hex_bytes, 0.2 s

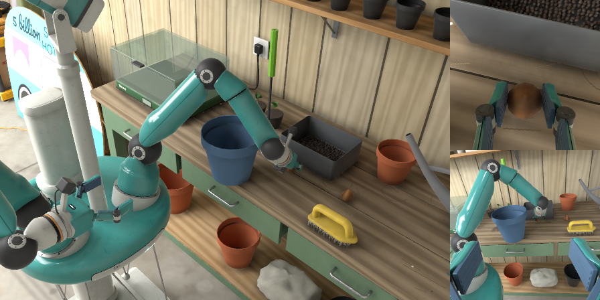R -239 671 744, 63 7 77, 77 8 -63, 96. L 233 983 1226, 38 73 57, 84 -1 -55, 40. Camera 1938, 0 60 80, 100 0 0

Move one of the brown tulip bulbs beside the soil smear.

8008008008008008000009D18346E36C38697E2AD6
